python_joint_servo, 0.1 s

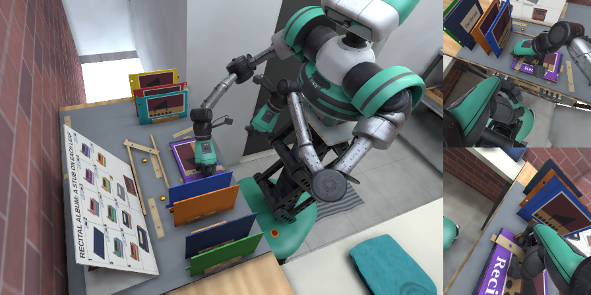R joints 47 22 -58 80 72 -63 -45, 474 12 19, 0 0 -100, 11 99 0, 19, tips 17 23 106, 17 70 108, 7 44 74, -10 40 66, -21 39 59. L joints 51 25 -70 135 39 -110 144, 293 -44 165, -6 -58 -81, -65 -59 47, 12, tips 15 -33 124, 24 -60 125, 6 -60 125, -10 -40 66, -21 -39 60. Torso joints 322. Base. Camera 749 591 868, -32 -59 -74, -92 37 11
right.servo_j([0.813, 0.391, -1.006, 1.399, 1.254, -1.101, -0.778])
right.gripper.move(0.019)
right.move_thumb(0.017, 0.023, 0.106)
right.move_index(0.017, 0.070, 0.108)
right.move_middle(0.007, 0.044, 0.074)
right.move_ring(-0.010, 0.040, 0.066)
right.move_little(-0.021, 0.039, 0.059)
left.servo_j([0.897, 0.440, -1.230, 2.364, 0.688, -1.912, 2.505])
left.gripper.move(0.012)
left.move_thumb(0.015, -0.033, 0.124)
left.move_index(0.024, -0.060, 0.125)
left.move_middle(0.006, -0.060, 0.125)
left.move_ring(-0.010, -0.040, 0.066)
left.move_little(-0.021, -0.039, 0.060)
torso.move(0.322)
base.move(0.000, 0.000, 0.000)

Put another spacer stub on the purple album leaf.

right.servo_j([0.812, 0.389, -1.006, 1.394, 1.255, -1.099, -0.783])
right.gripper.move(0.011)
right.move_thumb(0.017, 0.028, 0.107)
right.move_index(0.018, 0.066, 0.108)
right.move_ring(-0.010, 0.041, 0.065)
left.servo_j([0.897, 0.441, -1.229, 2.364, 0.689, -1.911, 2.504])
left.gripper.move(0.013)
left.move_thumb(0.014, -0.033, 0.124)
left.move_index(0.024, -0.061, 0.126)
left.move_ring(-0.010, -0.040, 0.065)
